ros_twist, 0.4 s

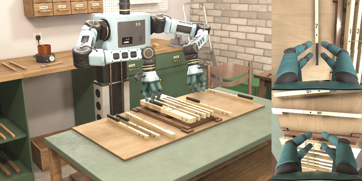R 471 -155 127, 19 -2 -98, -98 -3 -19, 23, tips 19 -19 131, 19 20 131, -19 20 131, -19 -20 131. L 471 172 106, 33 -6 -94, 0 -100 6, 22, tips 19 19 131, 19 -19 131, -19 -19 132, -19 19 131. Base. Camera 1696 -1213 652, -76 59 -29, 62 78 -2

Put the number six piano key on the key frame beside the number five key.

right_twist: {linear: {x: 0.028, y: -0.058, z: -0.001}, angular: {x: 0.35, y: -0.16, z: -1.31}}
right_gripper: {position: 0.023}
right_thumb: {thumb_x: 0.000, thumb_y: 0.000, thumb_z: 0.000}
right_index: {index_x: 0.000, index_y: 0.000, index_z: 0.000}
right_middle: {middle_x: 0.000, middle_y: 0.000, middle_z: 0.000}
right_ring: {ring_x: 0.000, ring_y: 0.000, ring_z: 0.000}
left_twist: {linear: {x: 0.000, y: -0.001, z: 0.000}, angular: {x: 0.00, y: 0.00, z: 0.00}}
left_gripper: {position: 0.022}
left_thumb: {thumb_x: 0.000, thumb_y: 0.000, thumb_z: 0.000}
left_index: {index_x: 0.000, index_y: 0.000, index_z: 0.000}
left_middle: {middle_x: 0.000, middle_y: 0.000, middle_z: 0.000}
left_ring: {ring_x: 0.000, ring_y: 0.000, ring_z: 0.000}
cmd_vel: {linear: {x: 0.000, y: 0.000}, angular: {z: 0.000}}
